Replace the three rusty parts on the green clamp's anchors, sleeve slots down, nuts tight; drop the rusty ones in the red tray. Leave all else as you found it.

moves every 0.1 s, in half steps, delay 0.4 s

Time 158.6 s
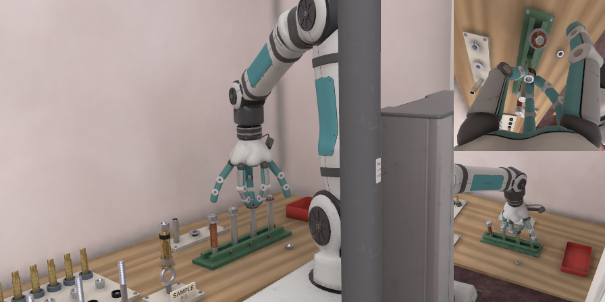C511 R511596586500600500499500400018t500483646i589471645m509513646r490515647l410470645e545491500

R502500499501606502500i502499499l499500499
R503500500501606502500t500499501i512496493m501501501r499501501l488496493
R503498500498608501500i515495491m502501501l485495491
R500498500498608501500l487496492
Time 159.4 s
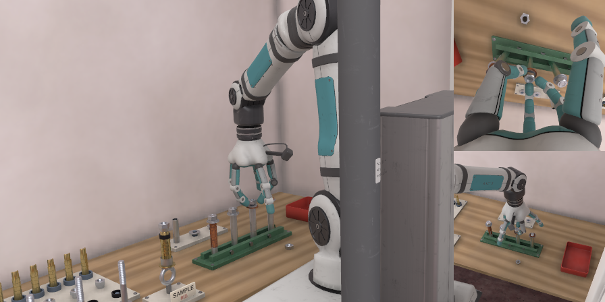C511 R511596586500600500400500504024t500480646i598468640m511516646r488517646l401468640e545491500

R500498500501608502500i504499497l496499497
R502500499501608502500
R503500500498606501500
R503498500498606501500
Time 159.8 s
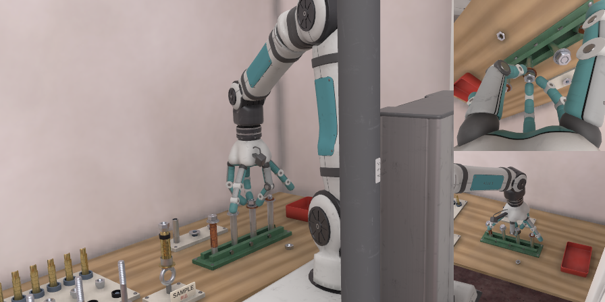C511 R511596586500600500433500574025t500479646i609464632m512517647r488517647l391465633e545491500

R500498500500606500500
R502498499500606500500
R502500499500608500500
R502500499501608502500
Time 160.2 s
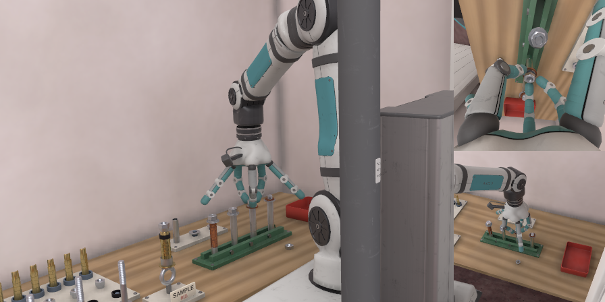C511 R511596586500600500507500600026t500479646i613463629m512517647r488517647l388464630e545491500

R500500500501606502500
R502498499500606500500
R502498499500606500500
R500498500500606500500
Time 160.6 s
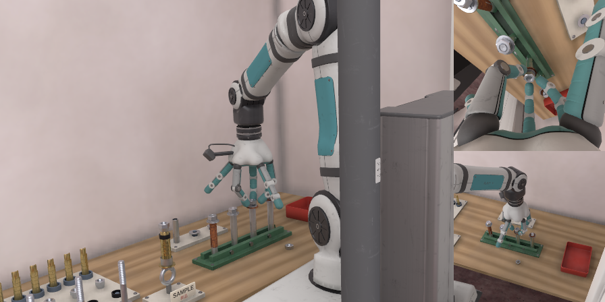C511 R511596586500600500577500564026t500479646i613463629m512517647r488517647l387464629e545491500

R500500500500608500500t500501500m499498500r501499500
R503500500500608500500t500504500m497496500r503496500
R503498500501602502500m497495500
R502498499501566502500t500504500m496495499r503496500
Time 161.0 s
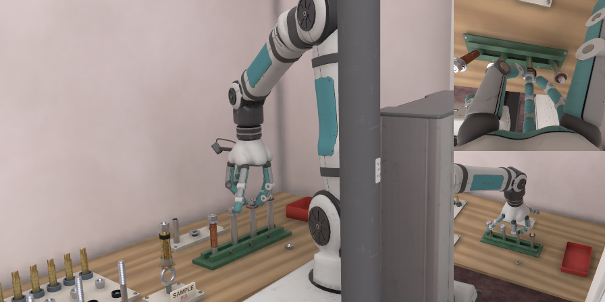C511 R511596586500600500600500490026t500479646i613463629m512517647r488517647l387464629e545491500

R502500499500526500500t500504500m498498499r500500499
R500500500t500502499m497498498r502498498
Rt500506496i498501502m495494496r504494496l502500502
R502498499500494500500t500510494i495502505m492490494r507491495l505501504
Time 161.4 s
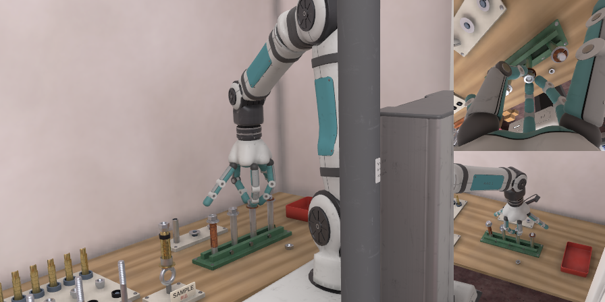C511 R511596586500600500563500422020t500482646i613463629m511514647r489515647l387464629e545491500

R502498499500458500500t500512493i493502506m492489493r507490494l506502505
R500498500500418500500i493502505l506502505
R500498500500398500500t500510494i494502505m493491494r506493495l506502505
R500498500500394500500t500511494i494502505m492490493r507493495l506502505
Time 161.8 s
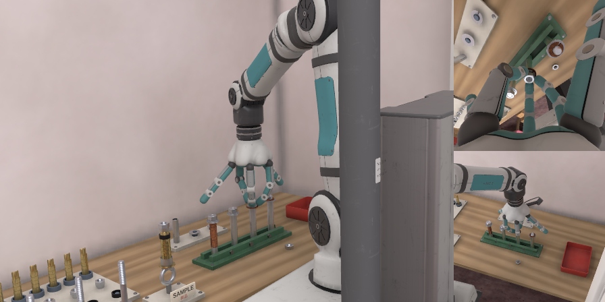C511 R511596586500600500553500415018t500483647i613463629m510513647r490514646l387464629e545491500

R502498499500392500500i494502504l506502504
R502498499500392500500l506502504
R502498499500392500500m493490493l505502503
R502498499500392500500i495501503l506502504
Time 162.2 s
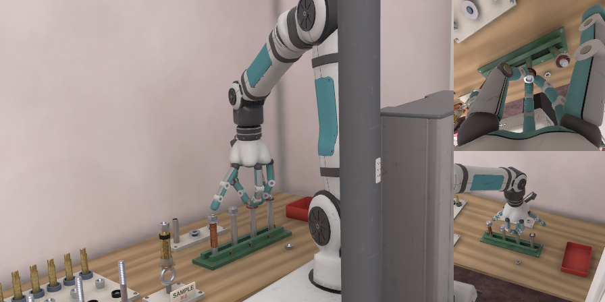C511 R511596586500600500583500444015t500484646i605466636m510512647r490512646l394465635e545491500

R502498499500394500500i493502504
R502498499500394500500
R502498499500392500500
R502498499500392500500
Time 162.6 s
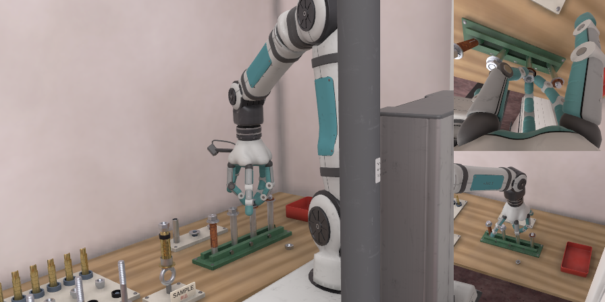C511 R511596586500600500595500530015t500484646i598468640m509512647r490512646l401468640e545491500

R502498499500394500500i498501501r507493495
R502498499500394500500
R502498499499392498500
R503498500500392497500
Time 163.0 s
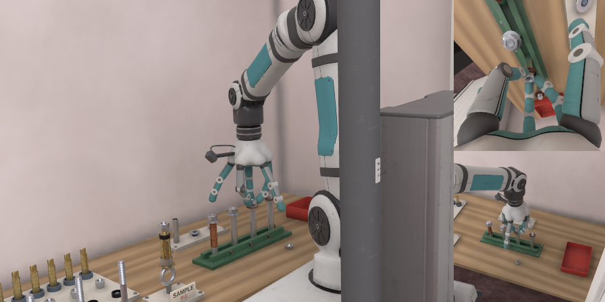C511 R510596586500600501545500590015t500484646i592470644m510512647r490512646l406470643e545491500

R503498500500392500500
R502498499500392500500
R503498500500394500500
R503498500500394500500
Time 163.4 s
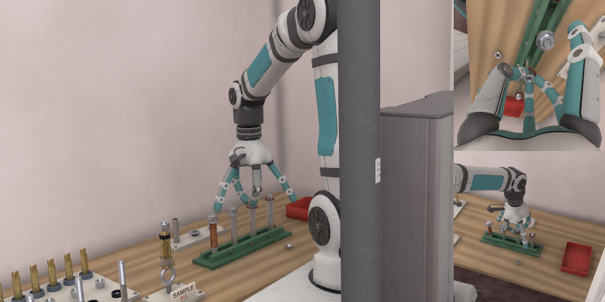C511 R510596586500600500477500597015t500484646i591471645m510513647r491512646l406470644e545491500

R503498500500392500500
R503498500500392500500
R503498500500394500500
R503498500502394499500
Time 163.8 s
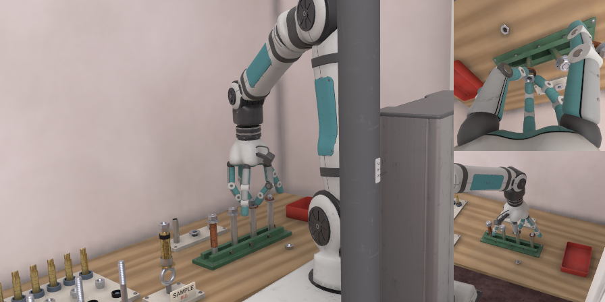C511 R510596586500600500409500542015t500484646i591471645m510513647r491513646l406470644e545491500

R503498500502392499500
R502498499500392500500
R503498500500392500500
R501498502500394500500
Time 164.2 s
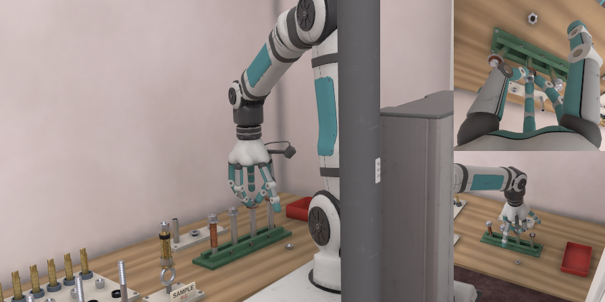C511 R510596586500600500407500464015t500485646i591471645m510513647r491513646l406470644e545491500

R500498500500394500500
R500498500500418500500t500505497i499500500m496494497r504497498
R502498499500460500500t500501500i500499500m499500500r500500501
R502498499500514500500t500499500i501500500m500501500r500501500
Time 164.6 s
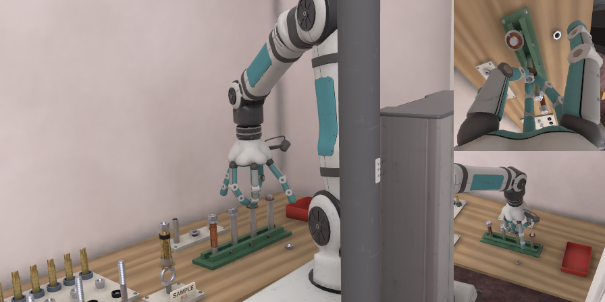C511 R511596586500600500453500412015t500485646i591471645m510513647r491513646l406470644e545491500

R502498499501568502500i501500500m500501500r500501500
R500500500501598502500t500499499m501501499r499501499
R503500500500606500500
R502498499500606500500t500498500m502502500r498502500
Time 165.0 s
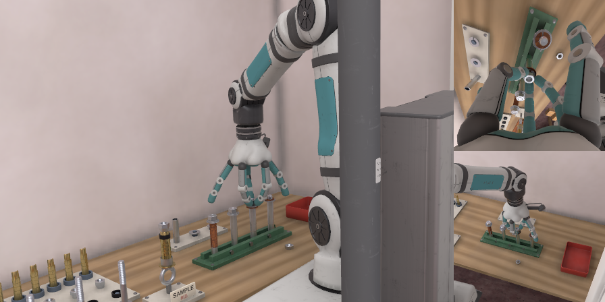C511 R511596586500600500517500401016t500484646i590471645m510513647r490513646l406470644e545491500

R502498499500608500500t500498500
R502500499500608500500t500499500
R501500502498606501500t500499500i510497494m501502500r499501500l491497494
R500498500498606501500i513496492l490497493
